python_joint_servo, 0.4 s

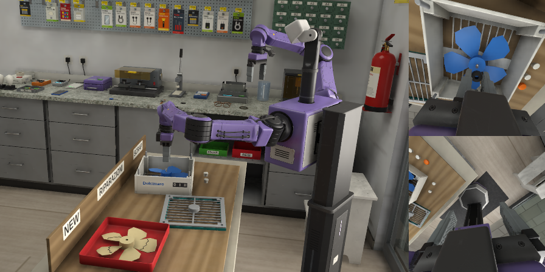R joints 154 34 65 94 96 127 -171, 407 -119 450, 0 0 -100, 0 -100 0, 94. L joints 111 69 67 101 -53 -103 103, 506 379 133, 0 0 -100, 65 -76 0, 23. Torso joints 722. Base. Camera -708 1564 787, 62 -73 -31, -75 -66 5
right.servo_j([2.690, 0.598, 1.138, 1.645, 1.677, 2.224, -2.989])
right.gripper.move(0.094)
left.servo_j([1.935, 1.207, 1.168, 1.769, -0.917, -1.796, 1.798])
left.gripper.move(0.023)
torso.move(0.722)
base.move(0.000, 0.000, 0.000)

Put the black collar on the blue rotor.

right.servo_j([2.690, 0.596, 1.138, 1.645, 1.677, 2.224, -2.988])
left.servo_j([1.885, 1.204, 1.143, 1.770, -0.987, -1.705, 1.762])
left.gripper.move(0.000)
